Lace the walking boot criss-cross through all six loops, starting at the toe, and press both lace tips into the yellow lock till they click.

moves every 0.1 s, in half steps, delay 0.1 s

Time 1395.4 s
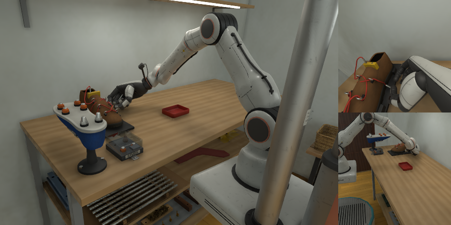C522 R437605509452566442429510570004t524548654i526586657m509562605r486557594l469555585e543505453

R491498484502508493500
R492504488502504496500
R493504490500502497500
R497504494
R499502496
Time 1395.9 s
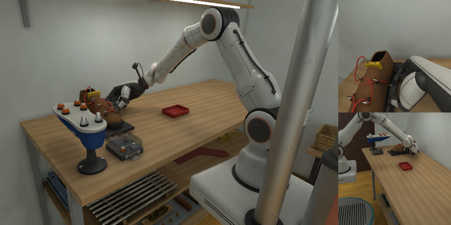C522 R435606506453569445433513573004t524548654i526586657m509562605r486557594l469555585e542503450

R500500497
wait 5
R503496500
hold
hold
hold
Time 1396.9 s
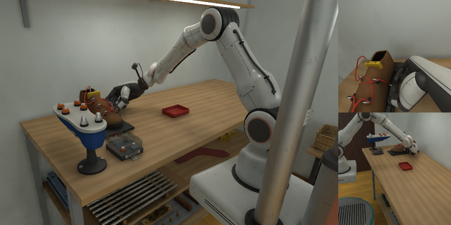C522 R435606506453569445433512573004t524548654i526586657m509562605r486557594l469555585e542503450

R501498499
R500500497
R499502496
R497504494
R497504494
R497506494
R497506494501498501500
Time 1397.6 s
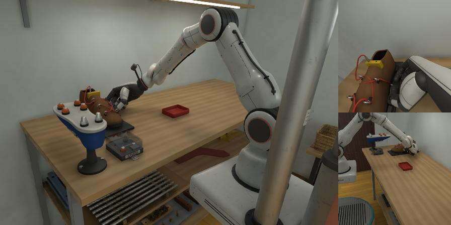C522 R434607505453569445433512573004t524548654i526586657m509562605r486557594l469555585e541504450

R497504494
R499500496
R500500497
hold
hold
hold
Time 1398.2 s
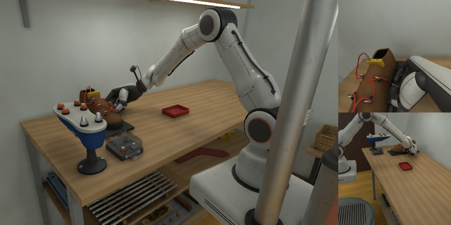C522 R433608504453569445432512573004t524548654i526586657m509562605r486557594l469555585e540504450

Rt500505500i500495500
hold
Ri500494499
Rt500503500i501494499
R501498499t500503500i501495500
Rt500503500i500495500
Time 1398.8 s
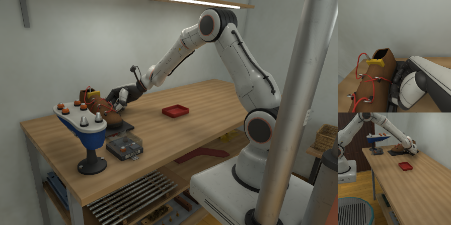C522 R433608504453569445432512573000t524554654i527577657m509561605r486557594l469555585e540504450

Rt500504500
Rt500499500i500499500
Rt500501499i500497498m500500499r500500499l501500499
Rt501502498i501496497m500500495r500500496l501501496
hold
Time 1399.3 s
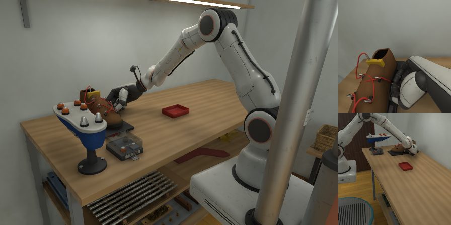C522 R433608504453569445432512573000t524555654i526576657m509561603r486557592l470556583e540504450

Rt501504498m500500495r500500496l501501496
Rt500504499i500497499m500500496r500500496l501501497
Rm500500496r500500496l500501497
Rm500500496r500501496l500501497
Ri501496498m500500496r500501496l500501497
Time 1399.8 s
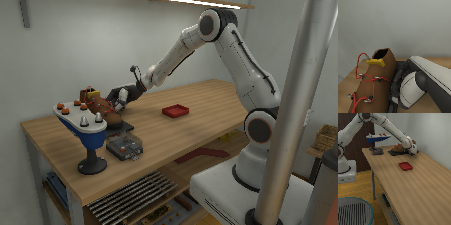C522 R433608504453569445432512573000t524555655i526576657m509562596r486557585l470557577e540504450

R503498500
R504496502m500501497r499502498l500501498
R504494502
R506492503
R506492503
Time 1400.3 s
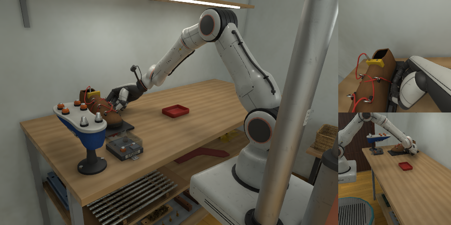C522 R433608505453569445432512573000t524555655i527575657m509563592r486559582l469559574e541504450

R506492503
R506492503
R507492505
R506492503
R504492502
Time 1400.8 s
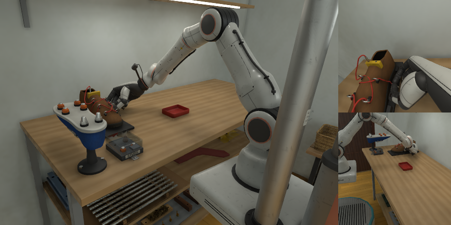C522 R435606506453569445432512573000t524555655i527575657m509563591r486559582l469559574e542503450

R504494502
hold
hold
hold
R503496500t501506497i501495497r500501499
R504494502t501507496i501493496m500501499r500501498l500500499
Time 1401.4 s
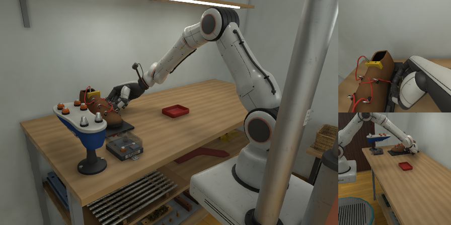C522 R435606506453569445432512573000t525555655i527575657m509563591r486560582l469559574e542503450

R504494502m500501498r500501498
R504494502t501508496l500500499
Rr500501499
hold
hold
R503496500501496501500
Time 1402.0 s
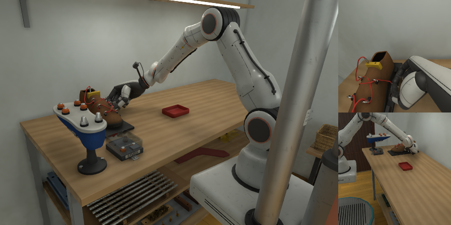C522 R435605507453569445432512573000t525555655i526575657m509564590r486561580l469559573e542503450

R506496500503492503500
R508496500504488504500
R510494499504482504500
R510492499505478506500
R510492502507476507500
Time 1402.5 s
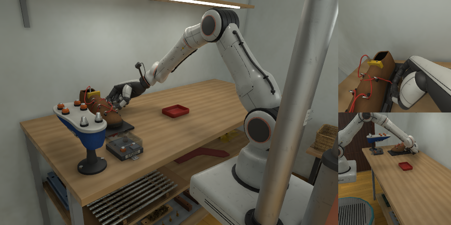C522 R437604507457569442424507565000t525555655i526575657m509564590r486561580l469559573e542506453

R508490503508480506500
R508490503508484500500
R503488503510488496500
R501486507513492494500
R498486507515496492500
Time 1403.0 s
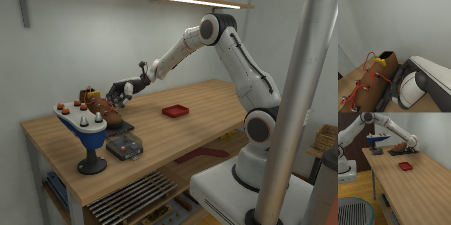C522 R439602508466574442415501552000t525555655i526575657m509564590r486561580l469559573e542507455

R500484508516496491500
R500486508516496491500
R497486508515498492500
R494486508515498492500
R495486507513496494500
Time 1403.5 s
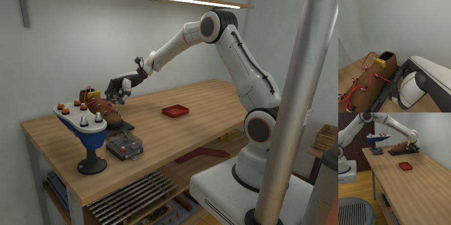C522 R438599511474584452413501550000t525555655i526575657m509564590r486561580l469559573e541505451

R497486508513496494500
R497486508513498494500
R498488504509498495500
R499494501506498497500
hold
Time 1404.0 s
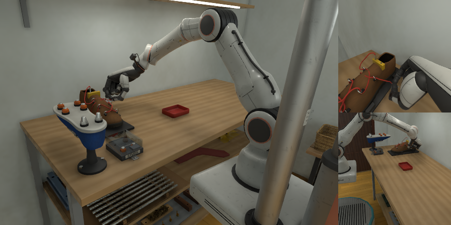C522 R437597513480590460412501547000t525555655i526575657m509564590r486561580l469559573e541504450

hold
hold
R503498500501498499500
R501498501
R501496504503496500500
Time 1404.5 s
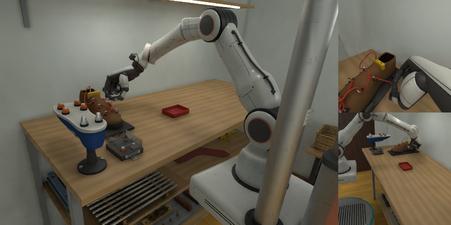C522 R437597514481590461411501546000t525555655i526575657m509564590r486561580l469559573e540504450

R500496506503494500500
R500496508504494499500
R498498510504494499500
R500496508504492499500
R500498508504492499500
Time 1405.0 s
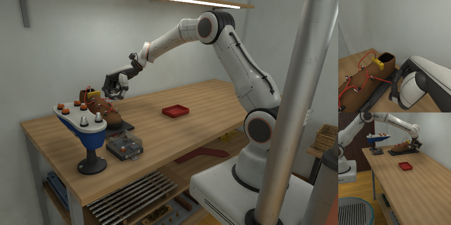C522 R437597516484592464409501541000t525555655i526575657m509564590r486561580l469559573e539507452

R498496507504494499500
R498496507503494500500
R500498506501496499500
R501498504501498499500
hold
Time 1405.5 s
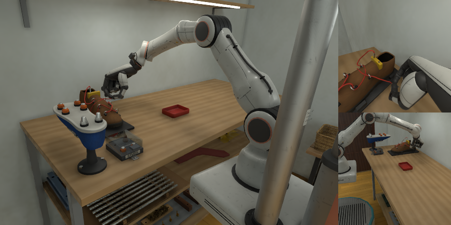C522 R436597518487593465407501536000t525555655i526575657m509564590r486561580l469559573e538509454

hold
hold
R503498500500498500500
R501498501
R501498504503496500500
R501498504503494500500
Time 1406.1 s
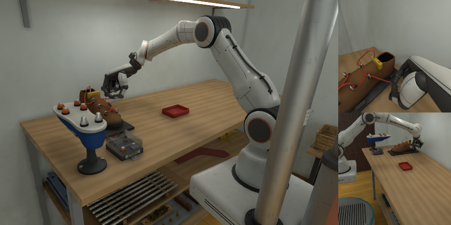C522 R436596519488593465406501535000t525555655i526575657m509564590r486561580l469559573e537510454

R500500506503494500500
R500500508501494499500
R501498507501494499500
R503498506503494500500
R501498504501494501500
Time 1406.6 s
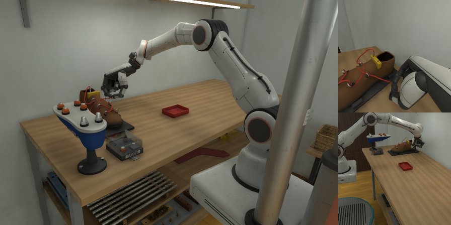C522 R436597521491594467404501529000t525555655i526575657m509564590r486561580l469559573e536513456

hold
hold
R501498499
hold
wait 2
R501498501501498499500
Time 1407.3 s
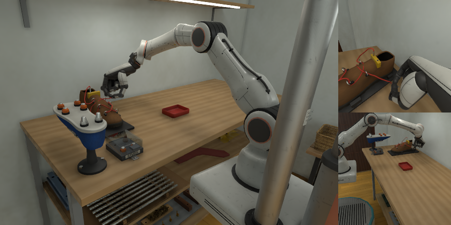C522 R436597521491594467404500527000t525555655i526575657m509564590r486561580l469559573e536514457

R503498503
R501500504500498500500
R503500506500496500500
R504500507500496500500
R504498507500496500500
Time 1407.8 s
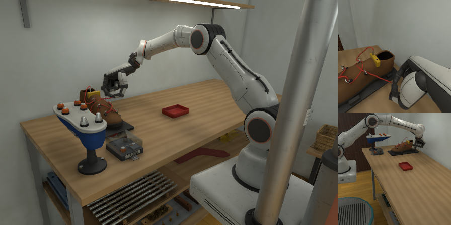C522 R436597523493594467403501525000t525555655i526575657m509564590r486561580l469559573e535516459

R503500506
R501500504500498500500
hold
hold
R503498500
hold
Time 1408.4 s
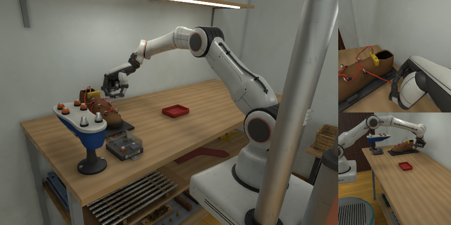C522 R436598524493594467403501523000t525555655i526575657m509564590r486561580l469559573e534518460

R503498503
R503498506
R503500506501500501500
R503502506
R503500506
R504500504
